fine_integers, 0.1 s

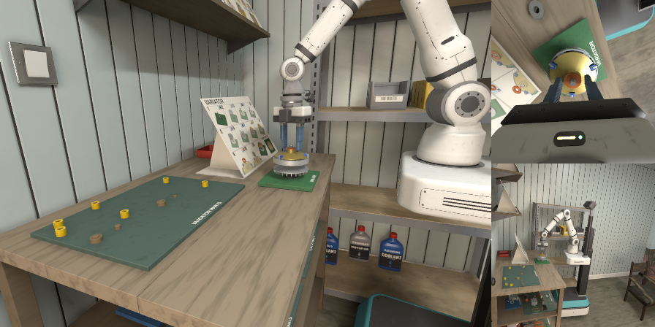R 472 148 956, -1 0 -100, -97 25 1, 44. Base. Camera 185 911 1117, 50 -83 -26, -86 -51 -2
47195,14846,95591,19239,-24735,-98,4389,0,0,0

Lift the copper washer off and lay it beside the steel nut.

47227,14864,95538,19246,-24746,-91,2888,-7,0,0
